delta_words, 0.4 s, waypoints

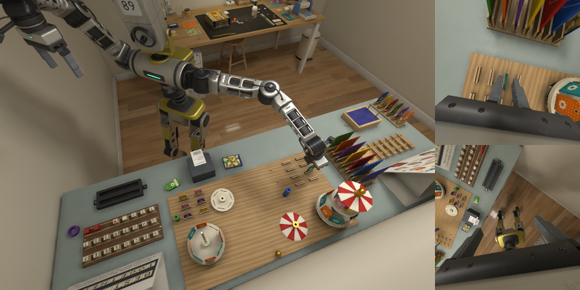R -492 356 556, 0 100 0, -90 0 44, 110. L 449 819 463, 39 91 14, 33 0 -94, 20. Base. Camera 921, -2 82 58, 100 2 0

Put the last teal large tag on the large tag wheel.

R right 0 L left 3 down 28 near 1 tipright 1
